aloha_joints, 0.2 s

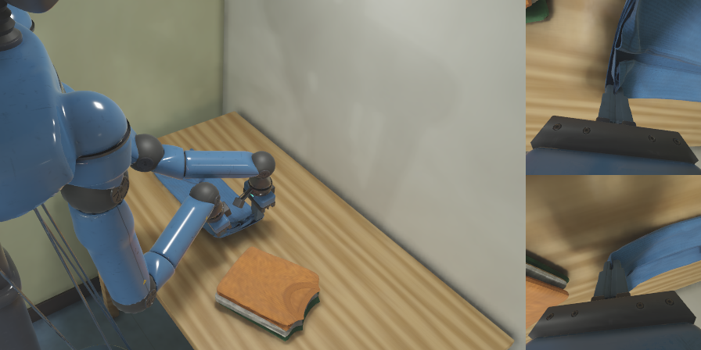R joints -28 3 98 0 -77 31, 491 5 865, 36 19 -91, 0 98 20, 3. L joints -25 41 42 -9 -82 25, 624 3 860, 9 12 -99, 0 99 12, 4. Torso joints 741. Base. Camera -149 -930 2016, 50 59 -64, 80 -60 6
[-0.429, 0.714, 0.741, -0.150, -1.423, 0.442, 0.04, -0.493, 0.055, 1.709, -0.001, -1.348, 0.534, 0.04, 0.741, 0.000, 0.000, 0.000]

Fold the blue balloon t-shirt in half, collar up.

[-0.429, 0.722, 0.708, -0.150, -1.399, 0.445, 0.00, -0.492, 0.055, 1.693, -0.001, -1.332, 0.534, 0.00, 0.756, 0.000, 0.000, 0.000]
